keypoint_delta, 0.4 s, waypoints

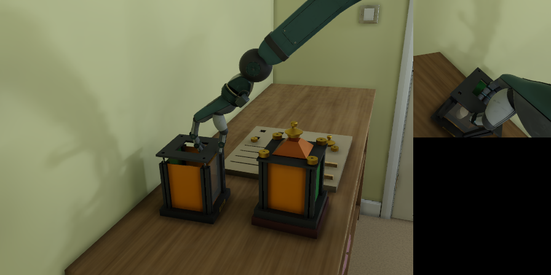R -15 395 880, -2 100 -6, -94 0 35, 31, tips 16 23 124, 21 69 125, 4 69 125. Base. Camera 1353, -2 38 92, 100 6 0

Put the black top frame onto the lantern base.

R500509500486500505514500495t502514497i499490498m500495498 B500500500
